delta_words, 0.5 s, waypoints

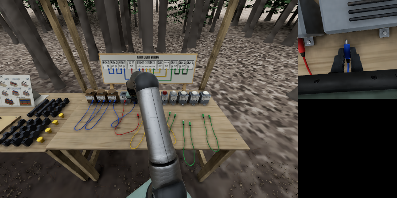R -122 611 712, 1 97 26, 100 0 -4, 11. Head -33 39. Camera 665, 0 63 78, 100 0 0

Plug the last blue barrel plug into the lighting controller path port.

R right 1 down 4 away 1 ccw 2 close 11 E499500
